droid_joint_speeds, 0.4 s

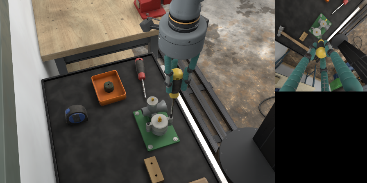R joints -53 65 48 57 -27 90 150, 616 32 1209, -1 -1 -100, -13 -99 1, 31. Torso joints 989. Base. Camera 849 457 1775, -18 -60 -78, -95 32 -2

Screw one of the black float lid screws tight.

[0.11, -0.13, -0.11, 0.23, 0.06, -0.18, -2.01, 1.00, 0.003, 0.000, 0.000, 0.000]
